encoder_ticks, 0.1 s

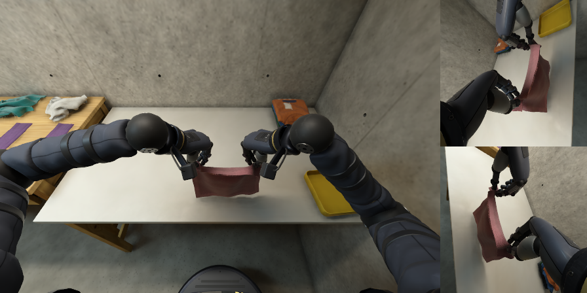R joints 40 32 -36 134 47 -98 16, 432 -98 253, 9 -9 -99, 70 72 0, 1, tips 15 35 125, 21 53 126, 4 50 126, -12 47 122, -28 49 110. L joints 70 42 -71 131 55 -77 35, 431 61 253, 9 8 -99, -67 75 0, 3, tips 15 -36 125, 21 -55 126, 4 -54 125, -13 -49 121, -28 -50 109. Torso joints 740. Base. Head 0 49. Camera 128 0 669, 66 0 -75, 0 -100 0
2505,2417,1639,3569,2588,930,2228,1,15,35,125,21,53,126,4,50,126,-12,47,122,-28,49,110,2844,2529,1241,3544,2677,1168,2446,3,15,-36,125,21,-55,126,4,-54,125,-13,-49,121,-28,-50,109,740,0,0,2048,2048,2602

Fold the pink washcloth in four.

2488,2422,1631,3555,2572,957,2213,0,15,38,124,21,50,125,4,50,126,-12,48,122,-28,50,110,2828,2530,1231,3530,2657,1185,2436,0,15,-39,124,21,-53,125,4,-54,125,-13,-49,121,-28,-50,109,740,0,0,2048,2048,2602
